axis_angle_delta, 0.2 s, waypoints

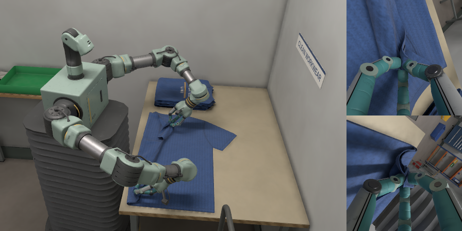R 362 -217 845, -80 -13 -59, -58 -10 81, 4, tips 0 -6 146, 9 7 147, -10 7 146. L 390 274 856, -58 -9 -81, -80 -13 59, 4, tips 0 4 147, 10 -8 147, -10 -8 147. Base. Camera 680 -1142 1936, -16 80 -58, 97 22 4

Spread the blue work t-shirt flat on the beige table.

right position: 0.2 0.0 -0.3; rotation: -0.27 0.96 0.00 3.0; gripper: 3.0; thumb: 0.0 2.5 -1.8; index: -3.1 -2.0 -2.7; middle: 3.1 -1.8 -2.7
left position: 0.5 0.1 -1.6; rotation: -0.12 0.99 0.00 2.8; gripper: 3.2; thumb: 0.0 -2.7 -1.9; index: -3.2 2.0 -2.7; middle: 3.1 2.1 -2.7
base: 0.0 -0.1 0.0
